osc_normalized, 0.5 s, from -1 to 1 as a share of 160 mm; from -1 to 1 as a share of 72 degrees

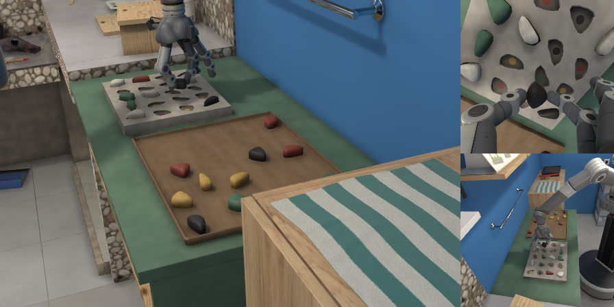R 659 -149 93, -1 0 -100, 97 -23 -1, 32, tips 0 -29 176, 30 95 176, 0 26 178, -30 95 176. Base. Camera -622 -1006 628, 78 44 -45, 46 -88 -5

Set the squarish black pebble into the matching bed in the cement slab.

[0.603, 0.659, -0.016, 0.000, -0.003, 0.337, 0.78, 0.000, 0.000, 0.000, 0.000, 0.000, 0.000, 0.000, 0.000, 0.000, 0.000, 0.000, 0.000, 0.000, 0.000, 0.000]
